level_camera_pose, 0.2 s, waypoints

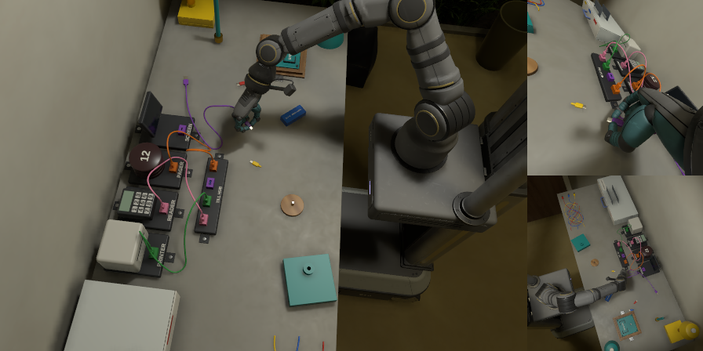R 2 974 619, 16 98 -12, -82 6 -57, 0, tips 12 29 91, 16 46 92, 6 38 53. Base. Camera 1047, 4 90 44, 100 -4 0
R500744405516598488418506443000t500500500i500500500m500500500 B500500500

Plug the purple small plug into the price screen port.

R508749402514593465405502468000t504515492i503487491m500500499
